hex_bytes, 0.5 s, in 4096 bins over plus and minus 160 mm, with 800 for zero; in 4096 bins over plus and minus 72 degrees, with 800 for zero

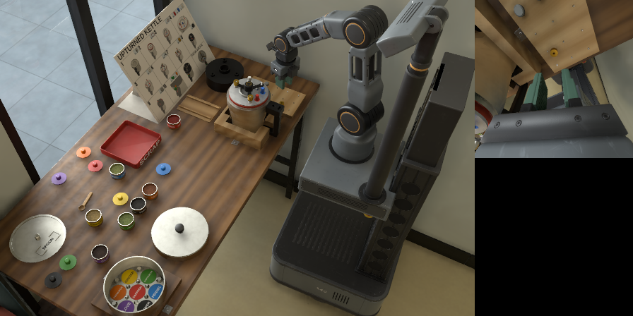R 172 1284 1383, 0 100 -1, 76 0 65, 27. Base. Camera 1420, 0 78 62, 100 0 0

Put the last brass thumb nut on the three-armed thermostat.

802801B34800800800B7C800800800
